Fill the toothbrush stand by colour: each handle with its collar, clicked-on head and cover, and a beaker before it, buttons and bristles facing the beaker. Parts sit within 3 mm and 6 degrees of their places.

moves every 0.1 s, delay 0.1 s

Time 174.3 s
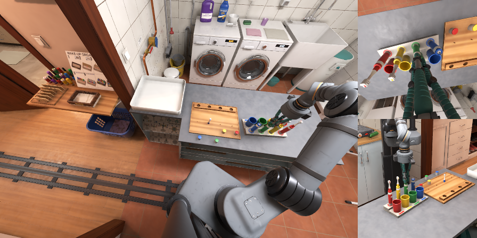C560 R650673340500600501410501457013e622570297

R500511501
R500510501
hold
hold
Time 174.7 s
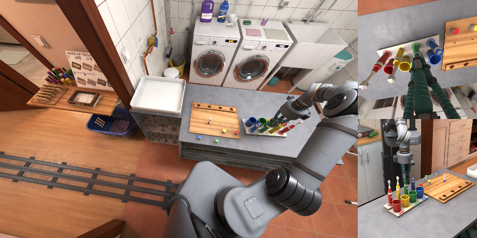C560 R650674340501600501410501457013e622570297

R500505501
R500502501
R500501500
hold
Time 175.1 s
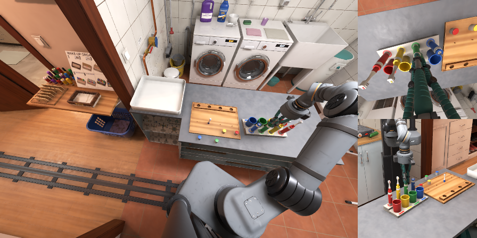C561 R650674340500600500410500457013e622570297

hold
R500501501
R500501501500500500511
hold
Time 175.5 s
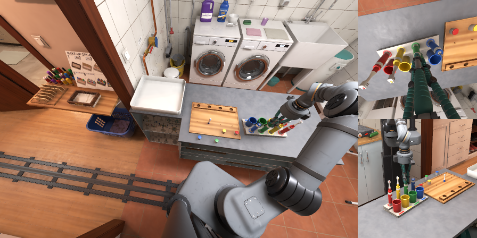C561 R650674340500600500410500457013e622570297

hold
hold
hold
hold
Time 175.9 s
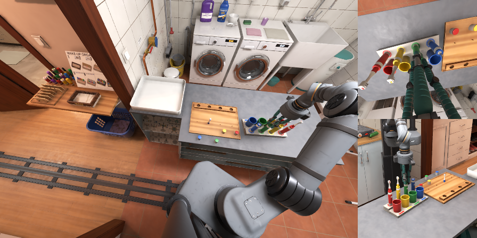C561 R650674340500600500410500457025e621570297

hold
hold
R500489500
R500477500
R500467500
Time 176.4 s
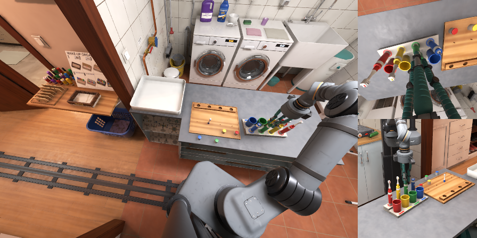C561 R650671340500600501410500457025e621569296

R499462499
R498464500
R493471502499499500500
R479482505499494500500
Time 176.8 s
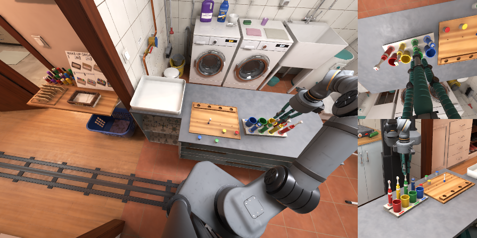C561 R649656340500600501410501457025e618563293

R464491507499488501500
R457500508499477500500
R458506508500467500500
R462510508500462500500
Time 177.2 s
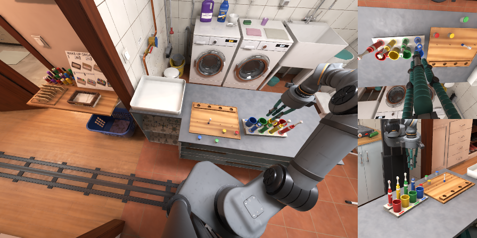C561 R634653343501600500424501436025e610558293

R466512507499460501500
R467512507499459501500
R468513507500459501500
R468514506501460500500
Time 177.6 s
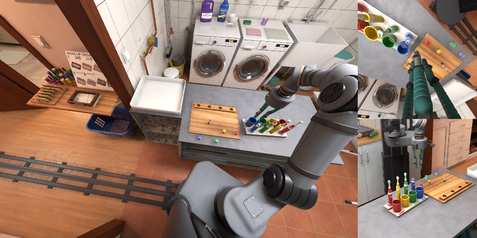C561 R618659346500600500481500402025e602557296

R468514506500460500500e488506505
R468514507500459500500e487506508
R469514507500459501500e487505509
R468514507500460501500
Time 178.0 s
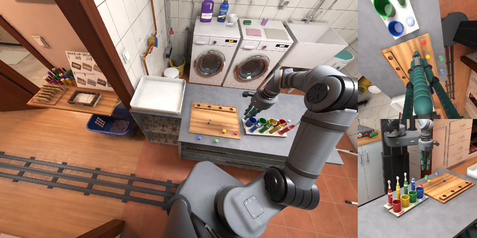C561 R604665349501600500541500409025e596559299

R468515506500460501500
R468515506500459501500
R469514507500459500500
R469514507500459500500
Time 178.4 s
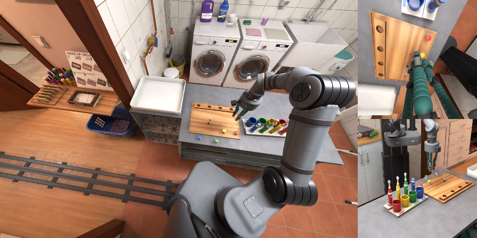C561 R592671351500600500582500442025e591561303

R468514508501459501500
R467515507500460501500
R467514507500461500500
R462515509500464500500
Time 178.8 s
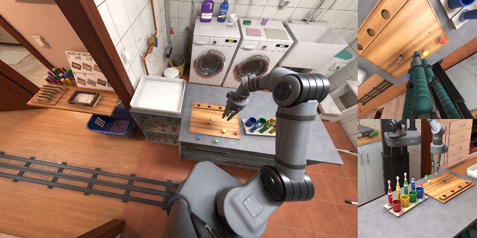C561 R578677354500600500600500499025e583564308

R459516510500469500500
R462514509501480500500
R469511508501491501500
R478507505
